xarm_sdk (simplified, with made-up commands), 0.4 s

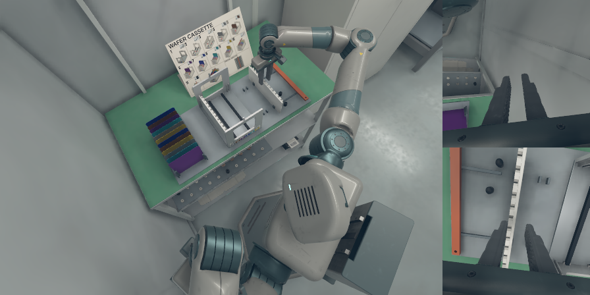R 455 -515 1003, 0 0 -100, 42 91 0, 32. L 247 285 1304, 24 37 -90, 6 92 39, 20. Base. Camera 147 148 1948, 29 -25 -92, -83 -54 -12
right.set_servo_cartesian([454.5, -514.8, 1002.7, 179.8, -0.1, 155.3])
right.set_gripper_position(211)
left.set_servo_cartesian([247.3, 285.0, 1304.2, 156.4, 11.7, 171.4])
left.set_gripper_position(133)
base.move(0.0, 0.0, 0.0)

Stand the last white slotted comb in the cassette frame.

right.set_servo_cartesian([451.1, -523.6, 1000.4, 180.2, 0.0, 155.3])
left.set_servo_cartesian([248.0, 285.7, 1303.9, 156.5, 11.8, 171.4])
base.move(0.1, 0.1, 0.0)
